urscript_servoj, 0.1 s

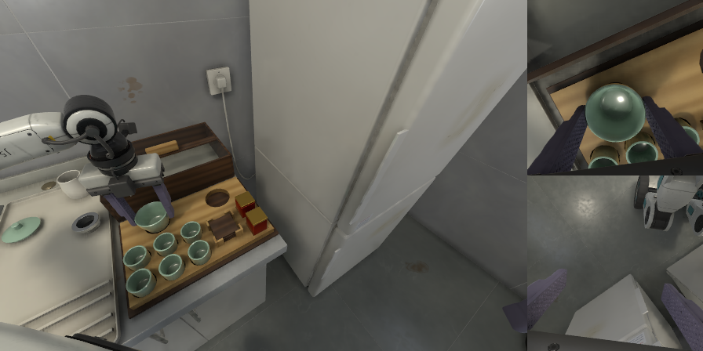R joints 6 109 19 135 121 -93 48, 270 -320 1000, 0 0 -100, 0 100 0, 128. L joints 67 77 -66 121 -94 94 73, 369 353 859, 1 2 -100, 50 -87 -1, 74. Torso joints 300. Base. Camera 150 19 1273, 70 17 -69, 23 -97 0
servoj([0.1032, 1.9098, 0.3274, 2.3602, 2.1136, -1.6167, 0.8430]) # right
rq_move(0) # right
servoj([1.1758, 1.3401, -1.1553, 2.1119, -1.6459, 1.6486, 1.2747]) # left
rq_move(109) # left
set_torso([0.300])
set_base([0.000, 0.000, 0.0000])

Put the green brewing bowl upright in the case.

servoj([0.1020, 1.9109, 0.3281, 2.3601, 2.1138, -1.6158, 0.8431]) # right
servoj([1.1556, 1.3415, -1.1652, 2.1118, -1.6653, 1.6236, 1.2733]) # left
rq_move(127) # left
